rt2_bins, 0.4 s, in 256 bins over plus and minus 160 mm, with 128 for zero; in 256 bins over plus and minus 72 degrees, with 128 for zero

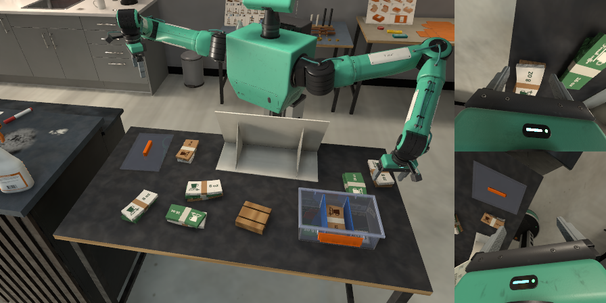R 423 -416 324, 0 -1 -100, -39 -92 1, 110. L 98 599 46, -18 -15 -97, 60 -80 1, 86. Base. Camera 1127 690 893, -58 -51 -64, -64 77 -2

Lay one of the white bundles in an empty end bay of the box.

0 128 128 128 128 128 128 0 128 129 116 128 128 129 57 128 128 128
